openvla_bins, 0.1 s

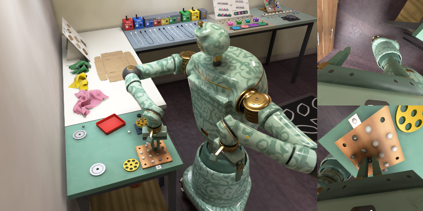R -15 204 1243, 4 80 59, -100 3 1, 13. L 262 238 995, 11 77 62, -50 -50 71, 110. Base. Camera 924, -4 -81 -59

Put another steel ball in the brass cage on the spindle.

125 116 126 128 132 131 25 128 128 128 128 128 128 255 128 128 128
